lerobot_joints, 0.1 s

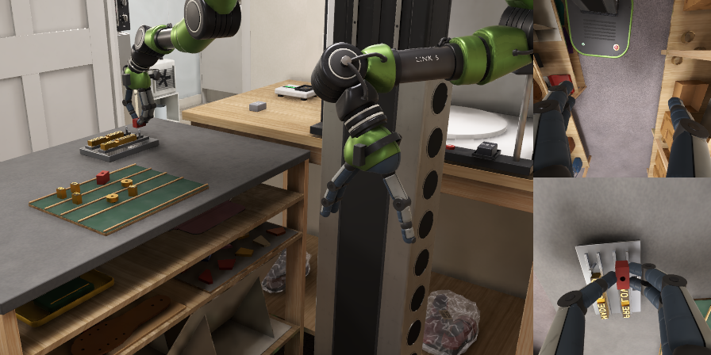R joints 102 15 66 20 -44 150, -8 -744 88, 1 0 -100, -14 99 0, 13, tips 0 -14 145, 12 16 147, -12 15 147. L joints -35 -32 118 -34 -109 -60, 223 188 139, 0 0 -100, 0 100 0, 126, tips 0 75 145, 12 -74 147, -12 -74 147. Torso joints 838. Base. Camera 955 643 533, -69 -63 -36, -68 74 0
{"right_j1.pos": 102.5, "right_j2.pos": 14.7, "right_j3.pos": 65.7, "right_j4.pos": 19.5, "right_j5.pos": -44.0, "right_j6.pos": 150.0, "right_grip.pos": 10, "right_thumb_x.pos": 0.0, "right_thumb_y.pos": -14.5, "right_thumb_z.pos": 145.0, "right_index_x.pos": 11.5, "right_index_y.pos": 15.7, "right_index_z.pos": 146.6, "right_middle_x.pos": -11.5, "right_middle_y.pos": 14.8, "right_middle_z.pos": 146.9, "left_j1.pos": -35.3, "left_j2.pos": -31.6, "left_j3.pos": 118.2, "left_j4.pos": -33.6, "left_j5.pos": -108.7, "left_j6.pos": -59.6, "left_grip.pos": 100, "left_thumb_x.pos": 0.0, "left_thumb_y.pos": 75.2, "left_thumb_z.pos": 145.4, "left_index_x.pos": 11.5, "left_index_y.pos": -74.1, "left_index_z.pos": 146.5, "left_middle_x.pos": -11.5, "left_middle_y.pos": -74.1, "left_middle_z.pos": 146.5, "t1.pos": 837.5, "forward.pos": 0.0, "left.pos": 0.0, "turn_left.pos": 0.0}

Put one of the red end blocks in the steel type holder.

{"right_j1.pos": 102.3, "right_j2.pos": 15.2, "right_j3.pos": 64.2, "right_j4.pos": 19.2, "right_j5.pos": -42.8, "right_j6.pos": 150.3, "right_grip.pos": 0, "right_thumb_x.pos": 0.0, "right_thumb_y.pos": -0.8, "right_thumb_z.pos": 139.3, "right_index_x.pos": 11.5, "right_index_y.pos": 4.6, "right_index_z.pos": 142.4, "right_middle_x.pos": -11.5, "right_middle_y.pos": 2.4, "right_middle_z.pos": 142.0, "left_j1.pos": -35.4, "left_j2.pos": -31.6, "left_j3.pos": 118.1, "left_j4.pos": -33.6, "left_j5.pos": -108.7, "left_j6.pos": -59.5, "left_grip.pos": 100, "left_thumb_x.pos": 0.0, "left_thumb_y.pos": 75.2, "left_thumb_z.pos": 145.4, "left_index_x.pos": 11.5, "left_index_y.pos": -74.1, "left_index_z.pos": 146.5, "left_middle_x.pos": -11.5, "left_middle_y.pos": -74.1, "left_middle_z.pos": 146.5, "t1.pos": 837.5, "forward.pos": 0.0, "left.pos": 0.1, "turn_left.pos": 0.0}
